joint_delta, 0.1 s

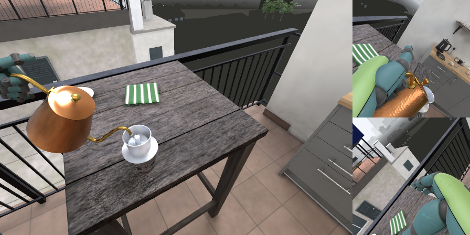R joints 82 41 -18 121 77 -88 111, 439 -115 458, 19 94 -30, 98 -21 -5, 96, tips 15 -12 123, 21 106 124, 4 106 125, -13 107 122, -28 104 102. L joints -26 56 72 116 133 -85 39, 295 393 262, -3 -94 -34, -100 4 -2, 0, tips 54 -100 78, 24 -47 58, 6 -43 52, -12 -39 47, -29 -43 60. Camera 129 27 457, 69 23 -69, 32 -95 0

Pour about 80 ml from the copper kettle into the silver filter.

R500501501500501500500500 L502503501501501503500500t501500500i500499498m499497501r500499500l500500500
